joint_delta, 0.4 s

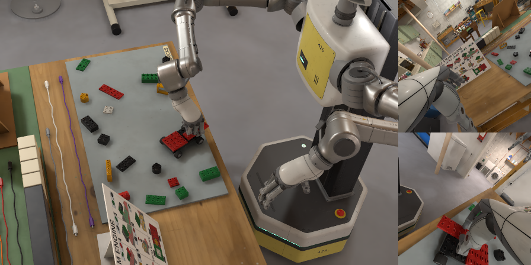R joints 82 39 -78 101 111 -53 -42, 557 42 65, 0 -1 -100, -36 93 0, 7, tips 17 32 122, 19 63 124, 7 48 68, -11 46 60. L joints 84 125 -70 130 99 -60 29, 454 514 321, 0 0 -100, -100 0 0, 104, tips 9 10 133, 25 -112 135, 6 -113 135, -11 -113 131. Torso joints 603. Base. Camera 951 1218 1518, -22 -61 -76, -96 29 4

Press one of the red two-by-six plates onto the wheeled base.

R494506499507492514505493t500504499i500496498m500500503r500499503 B500500500
